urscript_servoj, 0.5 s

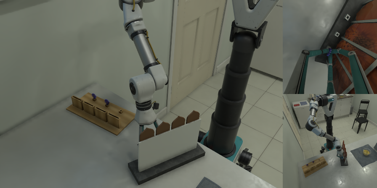R joints 76 34 -120 88 76 -37 0, 595 -135 830, 12 23 -97, 46 85 26, 2, tips 0 -10 199, 4 5 198, -5 5 198. Torso joints 542. Base. Camera 1206 256 1682, -65 -46 -61, -57 82 -1
servoj([1.3276, 0.5996, -2.1004, 1.5444, 1.3308, -0.6495, 0.0071])
rq_move(251)
set_thumb([0.000, -0.010, 0.199])
set_index([0.004, 0.005, 0.198])
set_middle([-0.005, 0.005, 0.198])
set_torso([0.542])
set_base([0.000, 0.000, 0.0000])

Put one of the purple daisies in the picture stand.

servoj([1.3039, 0.5738, -2.0962, 1.5059, 1.3320, -0.6395, 0.0001])
rq_move(255)
set_thumb([0.000, 0.001, 0.195])
set_index([-0.006, -0.003, 0.193])
set_middle([0.003, -0.002, 0.194])
set_base([0.000, 0.000, 0.0001])
